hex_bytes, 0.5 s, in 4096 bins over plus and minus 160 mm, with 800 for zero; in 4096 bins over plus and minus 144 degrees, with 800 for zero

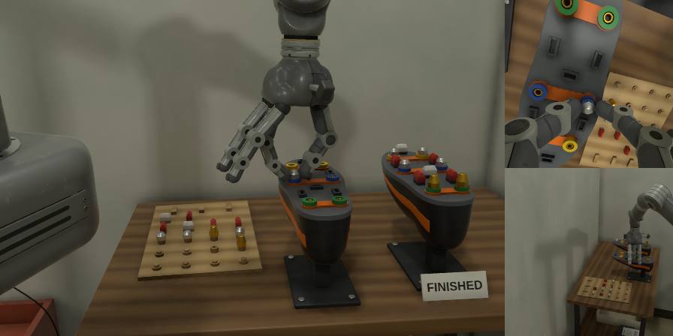R 60 247 790, -6 100 -2, -95 -6 -29, 16, tips 0 -21 177, 30 111 167, 0 18 178, -30 111 168. Base. Camera 427, -1 30 95, 100 3 0

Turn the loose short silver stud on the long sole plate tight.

8057FC7FF8008007F9DA18007E180380080080080081D802800800800800800800
